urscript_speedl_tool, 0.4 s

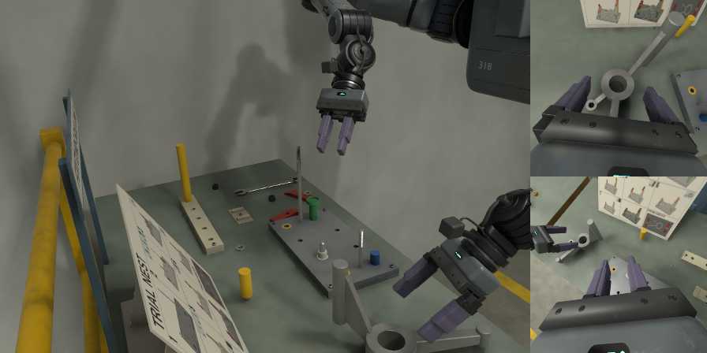R 115 311 842, -33 71 -63, -89 0 47, 32. L 206 486 554, -71 70 -6, -8 1 100, 94. Camera 587, -3 40 92, 100 6 0

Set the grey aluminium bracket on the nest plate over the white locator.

speedl(in_tool([0.007, 0.212, -0.089, -0.07, -0.04, 0.09]), a=5) # right
rq_move(169) # right
speedl(in_tool([-0.024, 0.001, 0.039, -0.02, 0.01, 0.00]), a=5) # left
rq_move(0) # left
